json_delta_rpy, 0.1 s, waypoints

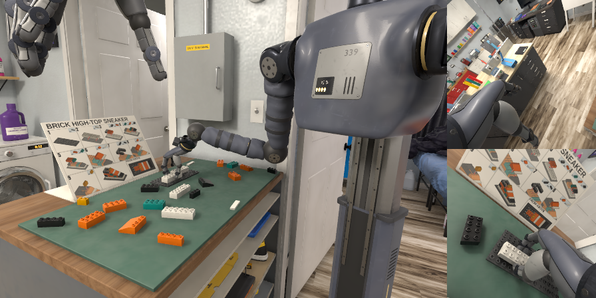R 272 -618 39, 2 -4 -100, 49 -87 5, 27, tips 15 27 124, 24 68 125, 6 68 125, -10 43 56, -22 42 51. L 606 54 398, 0 0 -100, -100 0 0, 96, tips 15 12 123, 21 -106 124, 4 -106 125, -13 -107 122, -28 -104 102. Base. Camera 651 352 371, -54 -82 -21, -84 54 2

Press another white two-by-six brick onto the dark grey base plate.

{"right": {"position": {"x": 0.3, "y": 0.0, "z": -2.0}, "rotation": {"roll": 1.5, "pitch": 0.4, "yaw": 0.0}, "grip": 0.32, "thumb": {"thumb_x": 0.0, "thumb_y": -2.8, "thumb_z": 0.2}, "index": {"index_x": 0.3, "index_y": 3.0, "index_z": -0.1}, "middle": {"middle_x": 0.2, "middle_y": 2.0, "middle_z": 0.4}, "ring": {"ring_x": -0.4, "ring_y": -0.7, "ring_z": -0.2}, "little": {"little_x": 0.4, "little_y": 0.1, "little_z": 0.0}}, "left": {"position": {"x": -0.1, "y": 0.0, "z": 0.0}}, "base": {"forward": -0.2, "left": 0.0, "turn_left": 0.0}}
